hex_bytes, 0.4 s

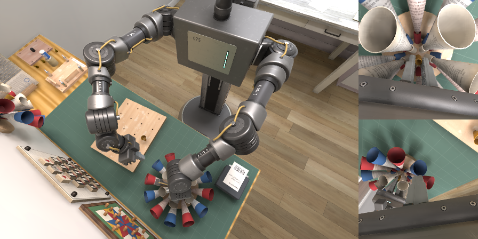R -217 727 140, 35 92 -17, -19 25 95, 0. L -62 843 22, -9 99 5, 47 0 89, 14. Base. Camera 925, -6 91 40, 100 7 0

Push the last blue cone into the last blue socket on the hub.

AE9B306017A287D55EFBF800800800800800800EA1800800800
